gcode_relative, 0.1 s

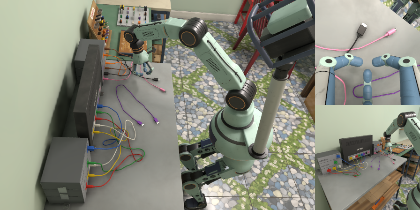R 408 -284 75, -30 12 -95, 8 99 10, 22, tips 0 -19 133, 16 9 132, -17 10 133. Base. Camera 481 931 1123, -9 -68 -73, -100 4 9

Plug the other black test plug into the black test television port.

G91 G1 X-2.6 Y-5.2 Z-4.1 A1.1 B1.3 C4.1 S22.6
